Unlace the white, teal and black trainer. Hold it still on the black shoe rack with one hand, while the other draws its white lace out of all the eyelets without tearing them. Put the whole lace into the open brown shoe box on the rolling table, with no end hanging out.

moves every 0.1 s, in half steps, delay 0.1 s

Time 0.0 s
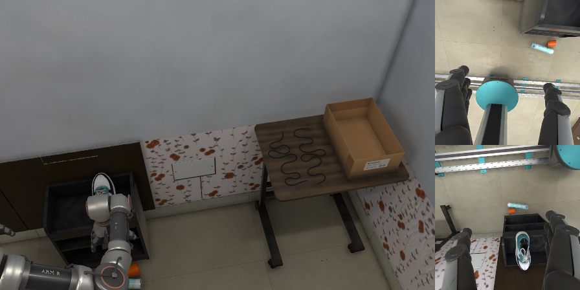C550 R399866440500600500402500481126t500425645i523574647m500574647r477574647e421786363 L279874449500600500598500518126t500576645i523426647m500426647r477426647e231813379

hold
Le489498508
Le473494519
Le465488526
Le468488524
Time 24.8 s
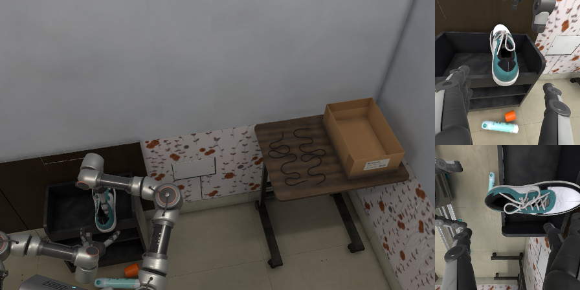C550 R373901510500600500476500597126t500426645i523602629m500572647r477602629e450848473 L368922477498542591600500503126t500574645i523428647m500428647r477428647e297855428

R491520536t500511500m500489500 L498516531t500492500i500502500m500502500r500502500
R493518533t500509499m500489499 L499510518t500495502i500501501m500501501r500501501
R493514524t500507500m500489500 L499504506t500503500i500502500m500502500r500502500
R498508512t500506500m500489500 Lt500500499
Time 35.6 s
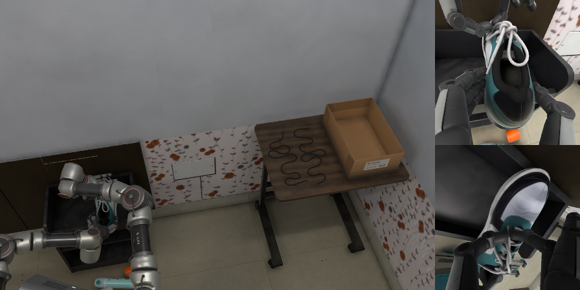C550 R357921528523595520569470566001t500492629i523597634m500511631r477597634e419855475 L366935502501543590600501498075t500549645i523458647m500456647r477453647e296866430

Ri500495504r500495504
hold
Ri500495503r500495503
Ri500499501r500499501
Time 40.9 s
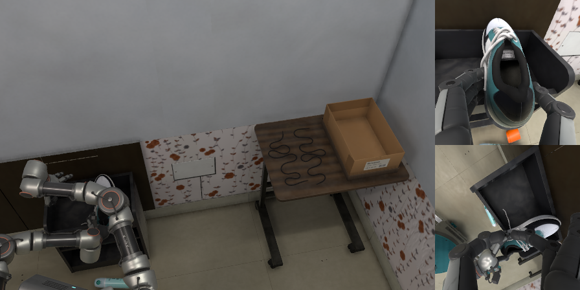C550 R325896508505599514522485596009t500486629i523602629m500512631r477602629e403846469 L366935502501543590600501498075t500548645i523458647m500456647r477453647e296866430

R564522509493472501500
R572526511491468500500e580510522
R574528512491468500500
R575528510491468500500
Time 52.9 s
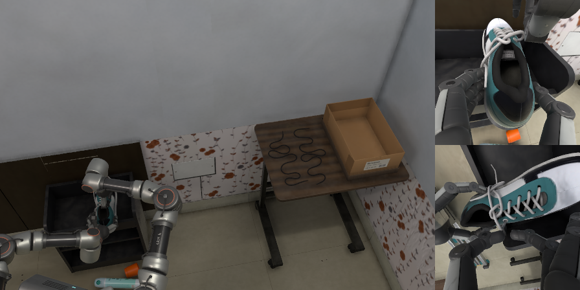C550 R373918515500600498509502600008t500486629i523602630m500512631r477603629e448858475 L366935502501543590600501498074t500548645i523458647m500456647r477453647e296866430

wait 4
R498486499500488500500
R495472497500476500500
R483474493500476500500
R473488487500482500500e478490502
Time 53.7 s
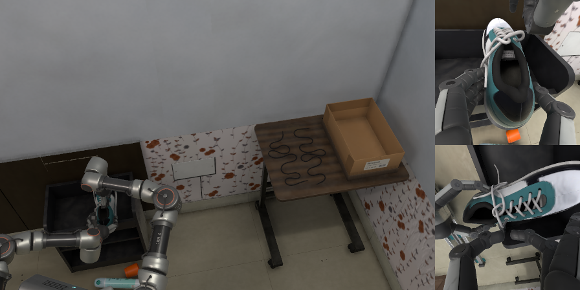C550 R372915515501600498500502600008t500486629i523603629m500512631r477603629e448857475 L366935502501543590600501498074t500548645i523458647m500456647r477453647e296866430

R468502484500490500500e478494502
R470512488e477500503
R482518492
R491520495
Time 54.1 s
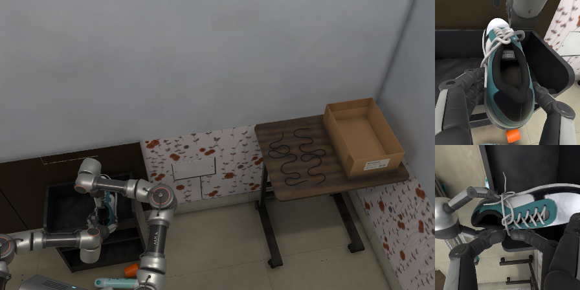C550 R366915512501600498491502600008t500486629i523603629m500512631r477603629e442856476 L366935502501543590600501498074t500548645i523458647m500456647r477453647e296866430

R498520499
R500520500
R500512500
R502504501
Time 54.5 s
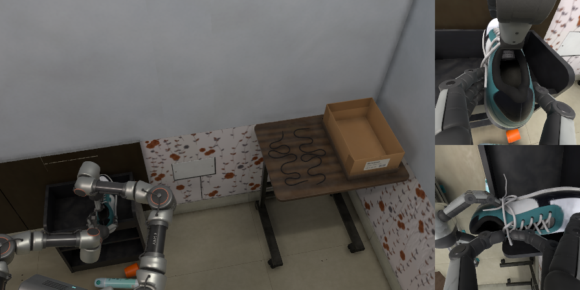C550 R365918512501600498491502600008t500486629i523603629m500512631r477603629e442858476 L366935502501543590600501498074t500548645i523458647m500456647r477453647e296866430

hold
R500502500
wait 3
Rt500503500m500498501
Rt500505500m500495500
hold
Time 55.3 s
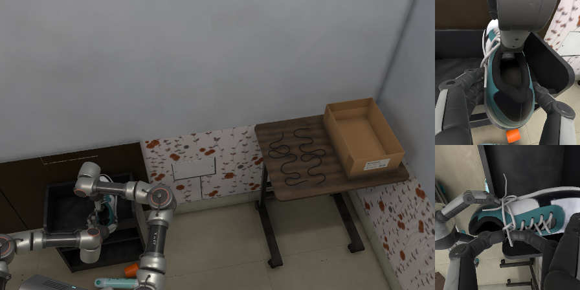C550 R365919512501600498491502600008t500486629i523603629m500512630r477603629e442858476 L366935502501543590600501498074t500548645i523458647m500456647r477453647e296866430

Rt500505500m500495500
Rt500504500m500499500
Rt500505500
Rt500501498m500497498r500499501
Rt500503497i500497502m500493496r500495504
Ri500494505m500492496r500494505
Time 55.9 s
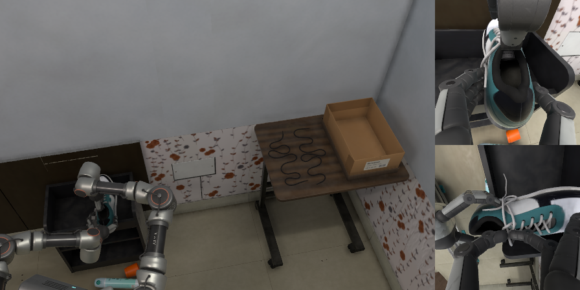C550 R365919512501600498491502600001t500491630i523603629m500510631r477603629e443858476 L366935502501543590600501498074t500548645i523458647m500456647r477453647e296866430

Ri500494505r500494505
Ri500494505r500494505
Ri500494505r500494505
Ri500493505r500493505
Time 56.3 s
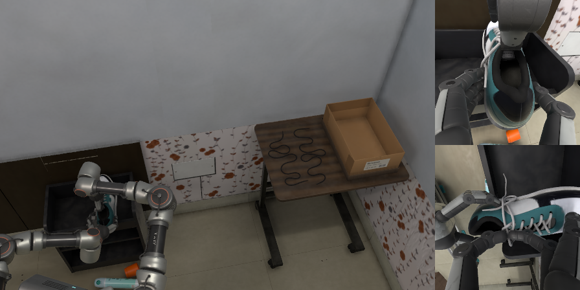C550 R365919512501600498491502600001t500491629i523596634m500510631r477596634e442858476 L366935502501543590600501498074t500548645i523458647m500456647r477453647e296866430

Ri500495503
R504500500i500498501r500497502
R511494501i500497502r500497502
R516490504i500495503r500497502
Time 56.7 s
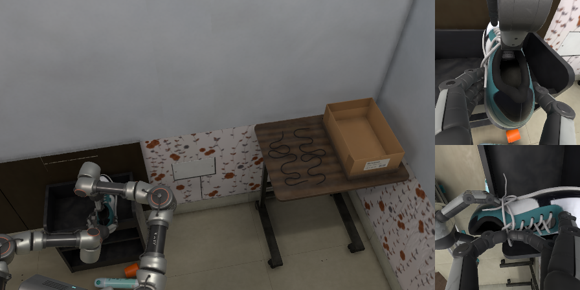C550 R365919512501600498491502600001t500491629i523590639m500509631r477590639e443858476 L366935502501543590600501498074t500548645i523458647m500456647r477453647e296866430

R520490505i500496503r500498501
R522494506i500498501
R524496507i500499500r500499500
R525498509i500501499r500498501
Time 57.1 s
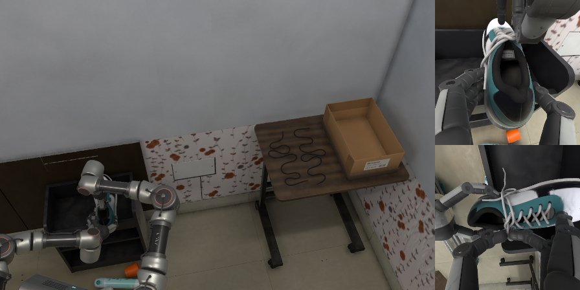C550 R370917513501600498491502600001t500490629i523586642m500509631r477587641e447857475 L366935502501543590600501498074t500548645i523458647m500456647r477453647e296866430

R525498509i500499500r500497501
R526500508i500497501r500496502
R524498507
R519498506
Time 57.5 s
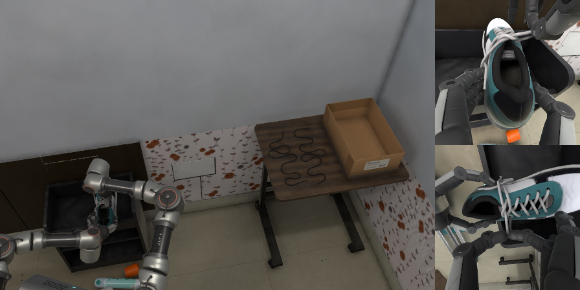C550 R375917514500600498491502600001t500490629i523585642m500509631r477584642e451858475 L366935502501543590600501498074t500548645i523458647m500456647r477453647e296866430

Ri500499501
hold
hold
hold
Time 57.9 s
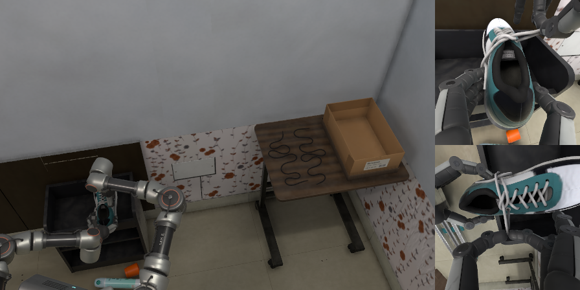C550 R378916515501600498491502600001t500490629i523583643m500509631r477582643e452858475 L366935502501543590600501498074t500548645i523458647m500456647r477453647e296866430

Rt500503498m500494497
Rt500501499i500506496m500496498r500506497
Rt500498499i500513492m500500499r500513492
Rt500496500i500513491m500503500r500517489
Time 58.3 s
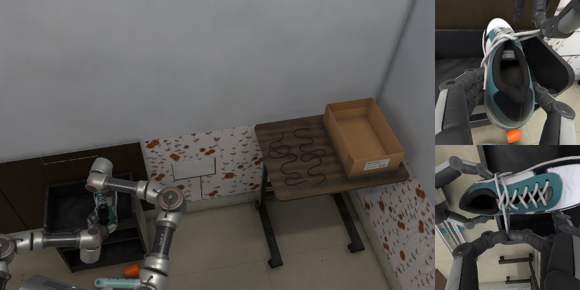C550 R378916515501600498491502600001t500490629i523583643m500509631r477583643e452858475 L366935502501543590600501498074t500548645i523458647m500456647r477453647e296866430

Ri500513491
Rt500497500i500510492r500509492
hold
Rr500503497
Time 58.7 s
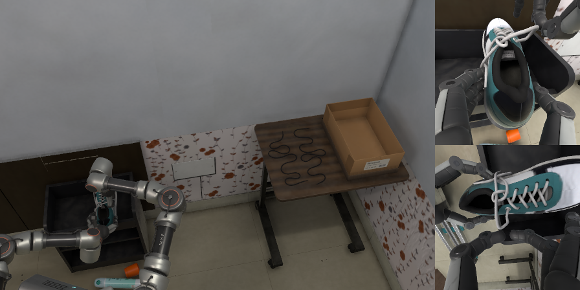C550 R378916515501600498491502600007t500487629i523599632m500512631r477600632e452858475 L366935502501543590600501498074t500548645i523458647m500456647r477453647e296866430

hold
Ri500501499
hold
hold
Rr500504496
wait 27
R494484499500506500500
R484472496500510500500e485478498
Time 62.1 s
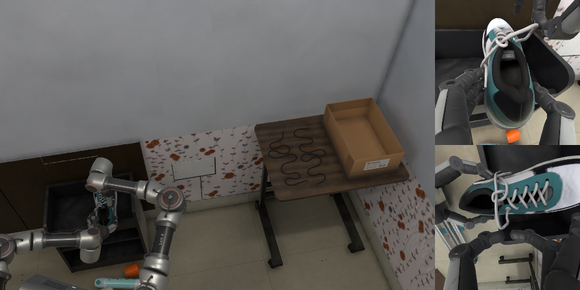C550 R378916515501600498491502600008t500486629i523603629m500512631r477600632e452858475 L366935502501543590600501498074t500548645i523458647m500456647r477452647e296866430

R462482486500508500500
R443498479
R450510483
R467514489
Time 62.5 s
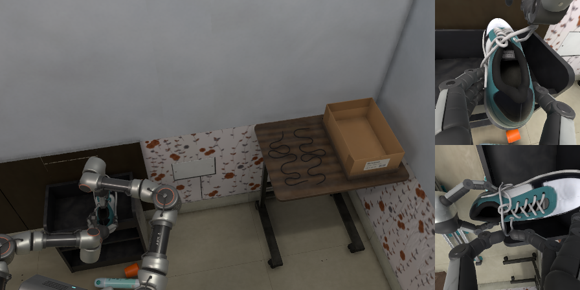C550 R370913512501600498496502600008t500486629i523603629m500512631r477600632e446855475 L366935502501543590600501498074t500548645i523458647m500456647r477452647e296866430

R485516494
R493518496
R498522499
R500520500
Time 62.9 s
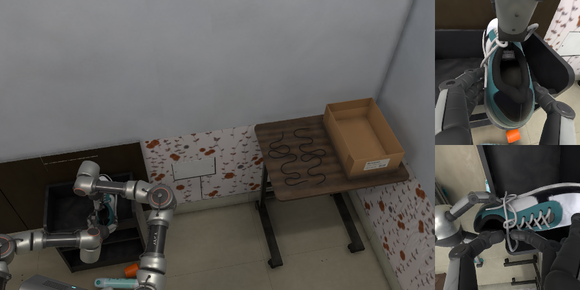C550 R365916511501600498496502600008t500486629i523603629m500512631r477600632e443857476 L366935502501543590600501498074t500548645i523458647m500456647r477452647e296866430

R500512500
hold
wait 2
Rt500503500m500498500r500503497
Rt500505500m500495500
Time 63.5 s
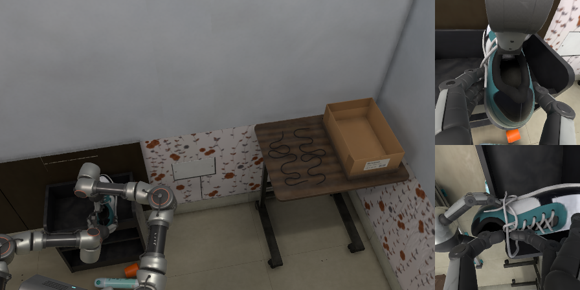C550 R365919511500600498496502600008t500486629i523603629m500512630r477600632e443858476 L366935502501543590600501498074t500548645i523458647m500456647r477452647e296866430

hold
Rt500504500m500496501
Rt500504500m500495501
Rt500505499m500495500
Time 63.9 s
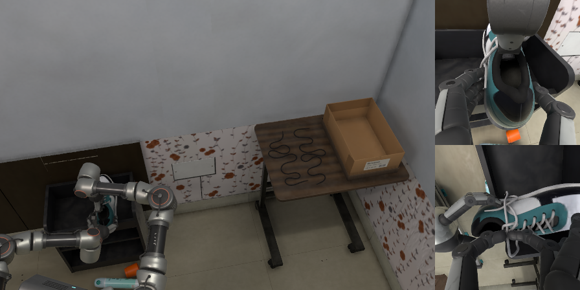C550 R365919511501600498496502600001t500490630i523603629m500508631r477599632e443858476 L366935502501543590600501498074t500548645i523458647m500456647r477452647e296866430

Rt500501499m500498499
Rt500504497i500498502m500494497r500502498
Ri500495504m500493496r500498501
Rt500505497i500494505r500496503
R504500500i500494505r500496503
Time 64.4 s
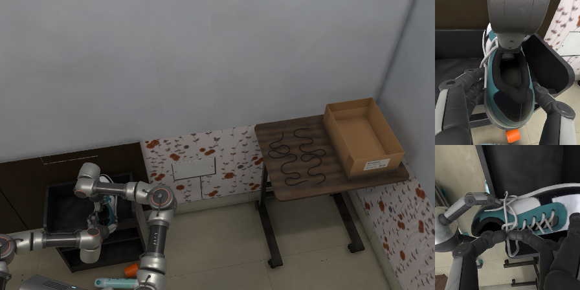C550 R365919511500600498496502600000t500490630i523599632m500508631r477594636e443858476 L366935502501543590600501498074t500548645i523458647m500456647r477452647e296866430

R511494501i500494505r500498501
R519488504i500493505
R525488505i500493504r500501499
R530490508i500493504
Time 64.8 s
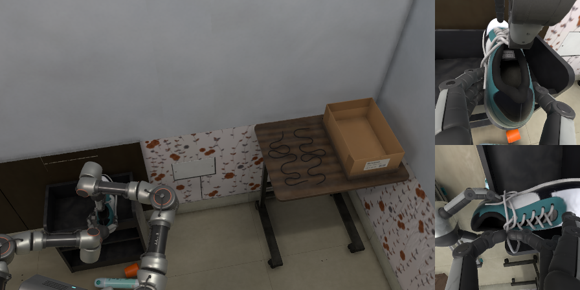C550 R368917511501600498496502600000t500490630i523592637m500508631r477588640e445858476 L366934502501543590600501498074t500548645i523458647m500456647r477452647e296866430

R535492511i500493504r500503498e526492494
R540494511e529492493
R541494509i500496503
R541494509i500497502
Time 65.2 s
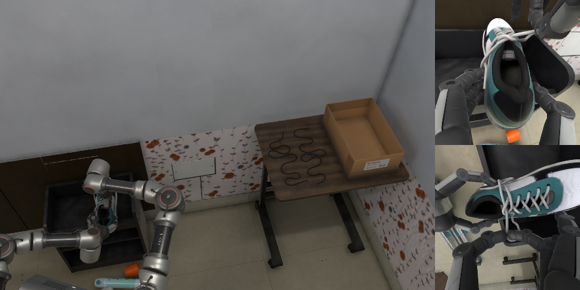C550 R376915513500600498496502600000t500490630i523585641m500508631r477588640e451856474 L366935502501543590600501498074t500548645i523458647m500456647r477452647e296866430

R541494509
R538494510i500498501
R534494510
R526496508
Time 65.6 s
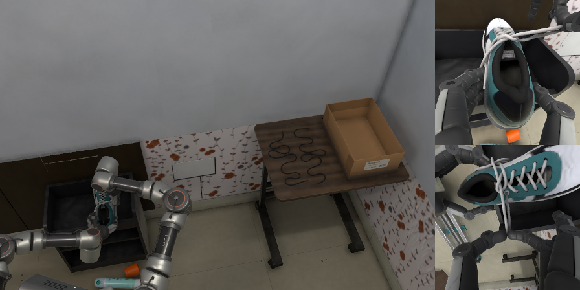C550 R385914515500600498496502600000t500490630i523583643m500508631r477589640e458857473 L366935502501543590600501498074t500548645i523458647m500456647r477452647e296866430

hold
hold
hold
R500500500
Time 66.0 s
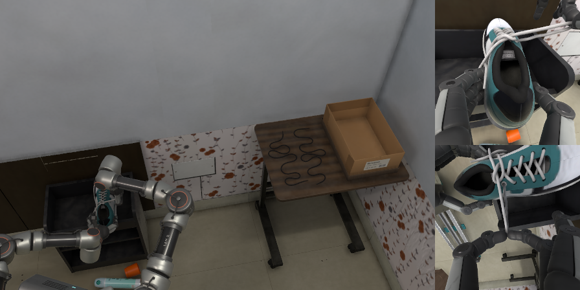C550 R387914516500600498496502600000t500490630i523582643m500507631r477589640e460857472 L366935502501543590600501498074t500548645i523458647m500456647r477453647e296866430

Rr500503498
Rt500502498i500505497m500496498r500504497
Rt500499499i500513492m500501499r500510492
Rt500496499i500513491m500504499r500508494
Ri500513491m500505499r500508494
Ri500510492m500504500
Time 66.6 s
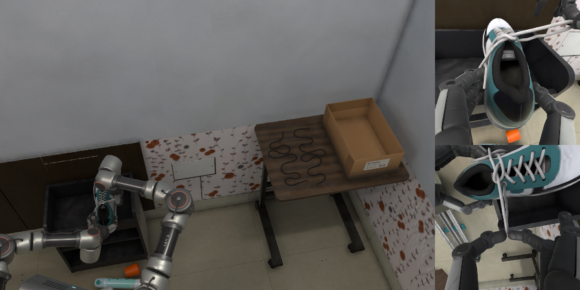C550 R387914516501600498496502600002t500489629i523592637m500508630r477594637e460857472 L366935502501543590600501498074t500548645i523458647m500456647r477453647e296866430

Ri500507495r500504496
Ri500504497r500504496
hold
hold
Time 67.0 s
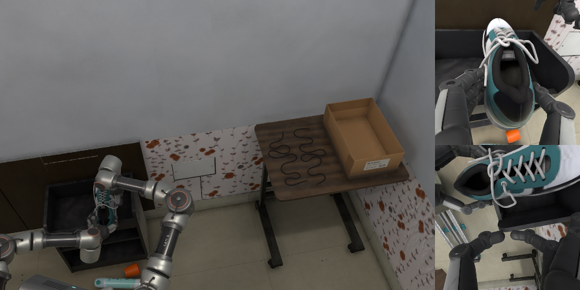C550 R387914516501600498496502600008t500487629i523602629m500512630r477598633e460857472 L366935502501543590600501498074t500548645i523458647m500456647r477452647e296866430

hold
hold
hold
hold
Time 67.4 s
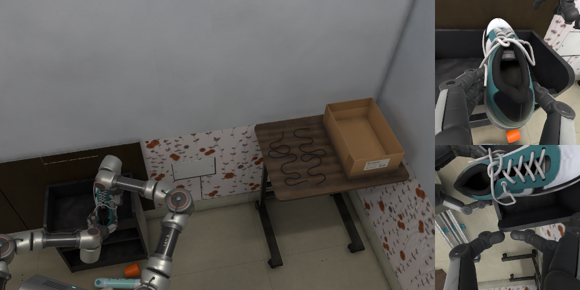C550 R387914516501600498496502600008t500487629i523603629m500512630r477598634e460857472 L366935502501543590600501498074t500548645i523458647m500456647r477452647e296866430

hold
hold
hold
hold
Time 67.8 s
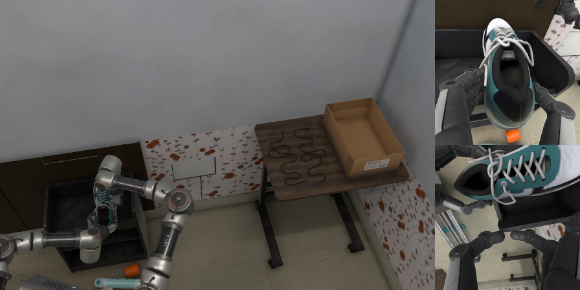C550 R387914516501600498496502600008t500487629i523602629m500512630r477598634e460857472 L366935502501543590600501498074t500548645i523458647m500456647r477452647e296866430

hold
hold
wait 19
R490498497500512500500
R476496493500522500500
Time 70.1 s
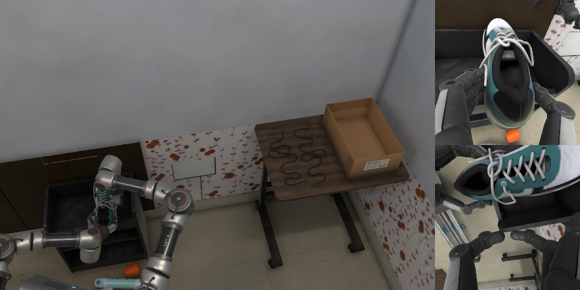C550 R386914515500600498500502600008t500487629i523602629m500512630r477598634e460857472 L366935502501543590600501498074t500548645i523458647m500456647r477452647e296866430

R457500492500516500500
R442504488e453488510
R430506486
R428508485
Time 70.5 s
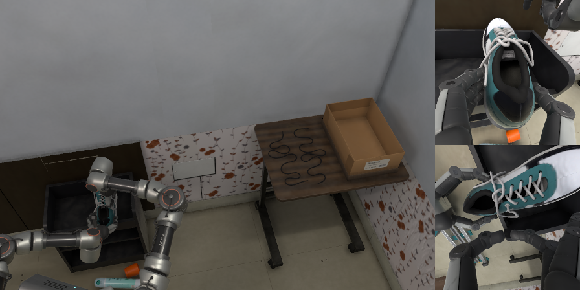C550 R374914513501600498507502600008t500487629i523602629m500512630r477598634e450855474 L366934502501543590600501498074t500548645i523458647m500456647r477452647e296866430

R445512487
R464510494
R481512496
R492518498
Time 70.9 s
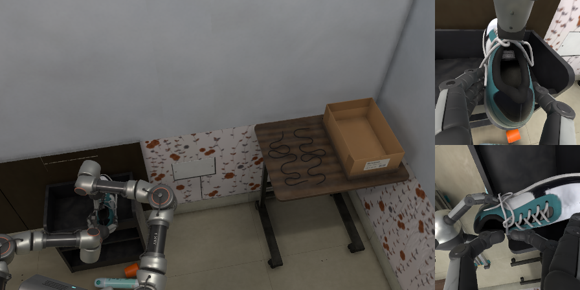C550 R366916511501600498507502600008t500487629i523602629m500512630r477598634e443856476 L366934502501543590600501498074t500548645i523458647m500456647r477452647e296866430

R498520499
R500518500
R500512500
hold
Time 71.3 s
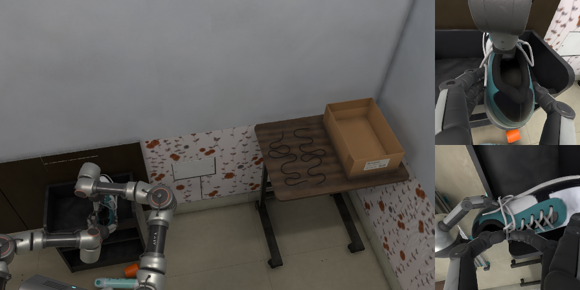C550 R365919511500600499507501600007t500487629i523602629m500511629r477598634e443858476 L366935502501543590600501498074t500548645i523458647m500456647r477452647e296866430

Rm500501502
hold
Rm500501503
hold
Rt500505500m500497502r500505496
hold
Rm500496501
Rt500504500m500502501
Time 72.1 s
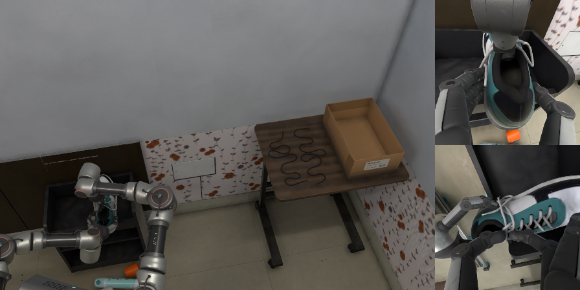C550 R365919511500600499507501600003t500489629i523602629m500510630r477600632e443858476 L366935502501543590600501498074t500548645i523458647m500456647r477452647e296866430

Rt500504500
Rt500504500
R501506498t500504500
Rt500504500
Rt500504500
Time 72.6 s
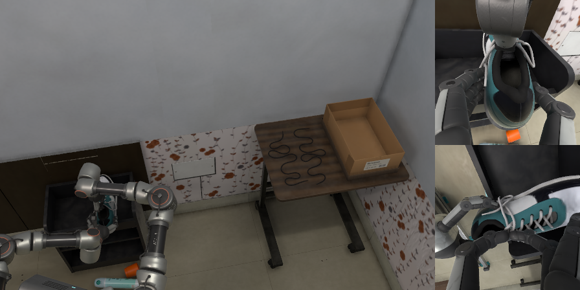C550 R365919511500600499507501600000t500494629i523602629m500511629r477601630e443858476 L366935502501543590600501498074t500548645i523458647m500456647r477452647e296866430

Rt500500499m500498500
Rt500502498i500496503m500495499r500497502
Ri500493506r500494505
Rr500493506
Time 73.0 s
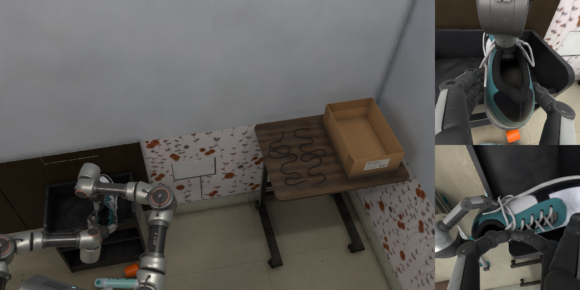C550 R365919511500600499507501600000t500495629i523602630m500511629r477601631e443858476 L366935502501543590600501498074t500548645i523458647m500456647r477452647e296866430

Ri500494505r500496503
Ri500494504r500497502
hold
Ri500497502r500497502
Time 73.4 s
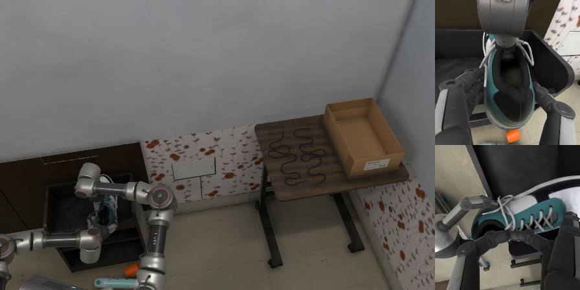C550 R365919511500600499507501600000t500495629i523594636m500511629r477593637e443858476 L366935502501543590600501498074t500548645i523458647m500456647r477452647e296866430

Ri500495503m500495498r500497502
R506500501t500505496i500494503m500491496r500497502
R515494502t500506495i500495503m500489495r500497502
R524490502i500494503r500496502
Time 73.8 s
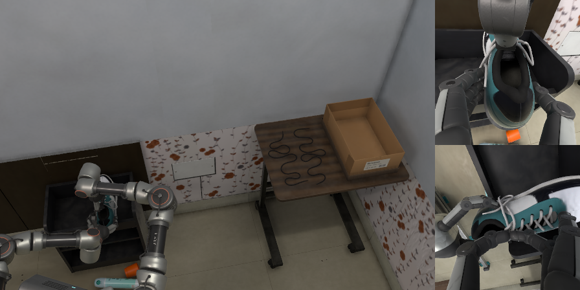C550 R365919511500600499507501600000t500495629i523588640m500511629r477590639e443858476 L366935502501543590600501498074t500548645i523458647m500456647r477452647e296866430

R530486503t500507495i500493503
R545486502i500494503m500489494r500497502
R556486502i500495502r500496502e548490488
R564486501r500496502
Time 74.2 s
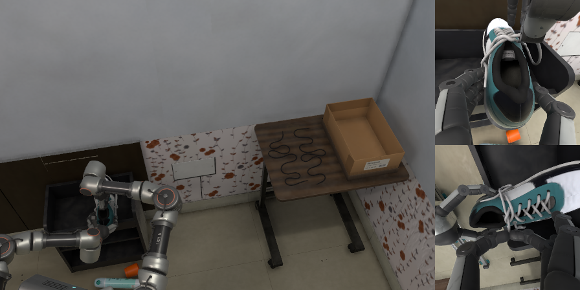C550 R373916511500600498507501600000t500495629i523581644m500510630r477586642e450857475 L366934502501543590600501498074t500548645i523458647m500456647r477452647e296866430

R566486501i500498501r500498501
R566486501r500497501
R566486501
R566486501
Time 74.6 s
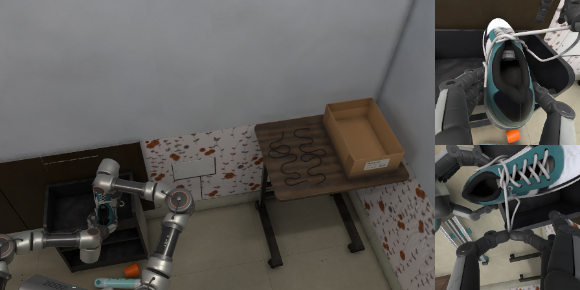C550 R387913512500600499507501600000t500495629i523578645m500510630r477582643e462856471 L366934502501543590600501498074t500548645i523458647m500456647r477452647e296866430

R564486501r500497501
R555488501e538496482
R540492502e527492485
R522496501e513498493
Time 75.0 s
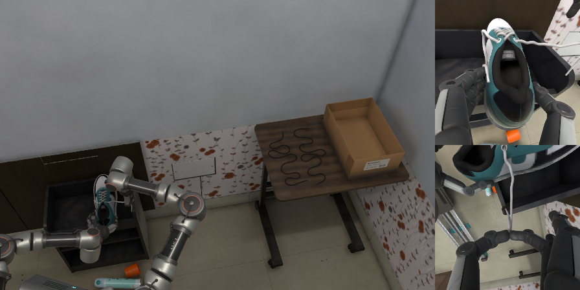C550 R401910512500600498507502600000t500495629i523578645m500510630r477578645e473856467 L366934502501543590600501498074t500548645i523458647m500456647r477452647e296866430

hold
hold
hold
hold
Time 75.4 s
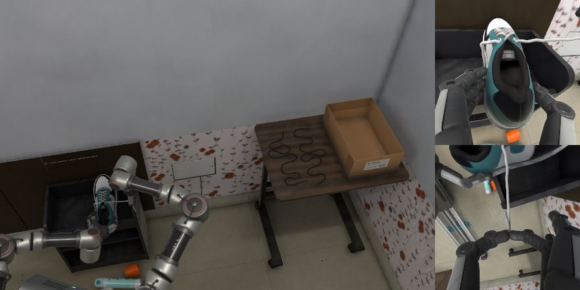C550 R404910512500600498507502600000t500495629i523578645m500510630r477578645e475856466 L366934502501543590600501498074t500548645i523458647m500456647r477452647e296866430

Ri500501500r500501500
Rt500502497i500508496m500493497r500509496
Rt500495499i500517491m500499500r500514492
Rt500492500i500518489m500502501r500520487
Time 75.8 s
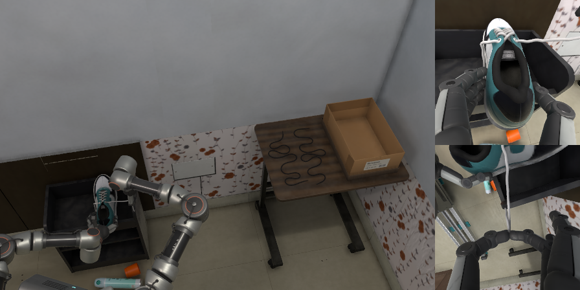C550 R404910512500600498507502600000t500495629i523580644m500510630r477580644e475856466 L366934502501543590600501498074t500548645i523458647m500456647r477452647e296866430

Rt500492500i500514490m500503501r500518487
hold
Rt500497500i500505496
hold
